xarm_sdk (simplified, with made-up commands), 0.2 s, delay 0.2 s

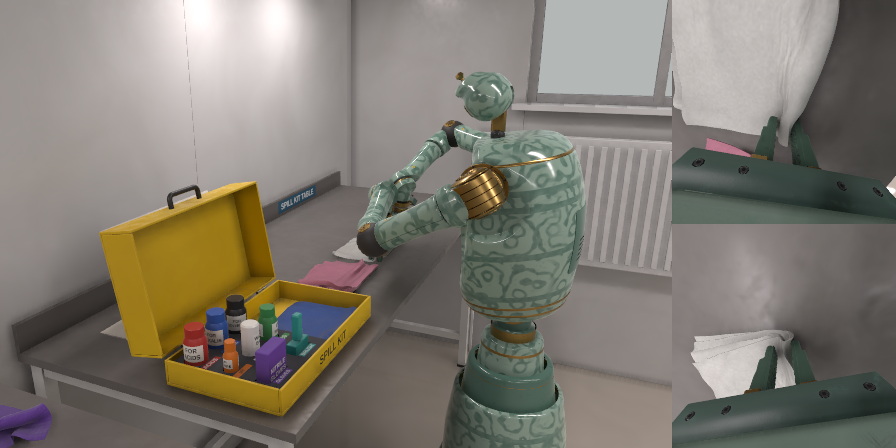R 447 -212 15, 13 0 -99, -99 1 -13, 21. L 449 -51 14, 11 0 -99, -99 0 -11, 20. Base. Camera -201 1583 667, 42 -86 -30, -90 -43 -1
right.set_servo_cartesian([447.2, -212.0, 15.0, -172.7, -0.1, -90.5])
right.set_gripper_position(160)
left.set_servo_cartesian([448.6, -51.1, 14.1, -173.8, 0.2, -90.2])
left.set_gripper_position(154)
base.move(0.0, 0.0, 0.0)

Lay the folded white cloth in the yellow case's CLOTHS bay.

right.set_servo_cartesian([452.8, -212.2, 11.1, -172.0, 0.2, -90.5])
right.set_gripper_position(60)
left.set_servo_cartesian([455.5, -51.1, 10.8, -172.8, 0.2, -89.9])
left.set_gripper_position(57)
base.move(0.0, -0.2, 0.0)
